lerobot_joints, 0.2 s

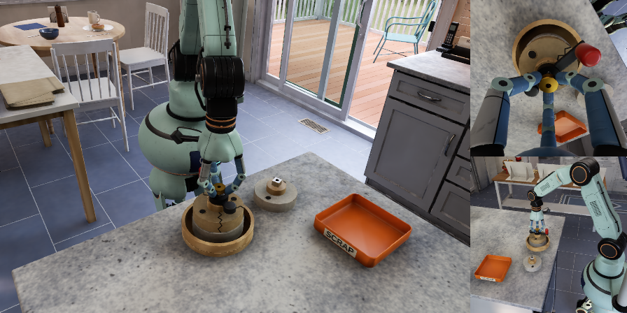R joints 25 23 103 2 51 -131, 442 -201 134, 0 0 -100, -26 97 1, 24, tips 0 -20 147, 17 11 146, -18 10 147. Torso joints 322. Base. Camera 960 -570 617, -66 52 -53, 60 80 5
{"j1.pos": 24.8, "j2.pos": 22.8, "j3.pos": 102.9, "j4.pos": 2.3, "j5.pos": 51.1, "j6.pos": -131.2, "grip.pos": 17, "thumb_x.pos": 0.0, "thumb_y.pos": -20.1, "thumb_z.pos": 146.6, "index_x.pos": 16.6, "index_y.pos": 10.6, "index_z.pos": 146.2, "middle_x.pos": -17.7, "middle_y.pos": 9.6, "middle_z.pos": 146.7, "t1.pos": 321.7, "forward.pos": 0.0, "left.pos": 0.0, "turn_left.pos": 0.0}

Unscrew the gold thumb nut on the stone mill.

{"j1.pos": 24.6, "j2.pos": 22.8, "j3.pos": 102.9, "j4.pos": 1.9, "j5.pos": 51.1, "j6.pos": -157.4, "grip.pos": 6, "thumb_x.pos": 0.0, "thumb_y.pos": -10.1, "thumb_z.pos": 142.4, "index_x.pos": 5.7, "index_y.pos": 1.7, "index_z.pos": 140.2, "middle_x.pos": -4.4, "middle_y.pos": 3.0, "middle_z.pos": 140.5, "t1.pos": 321.7, "forward.pos": 0.0, "left.pos": 0.0, "turn_left.pos": 0.0}
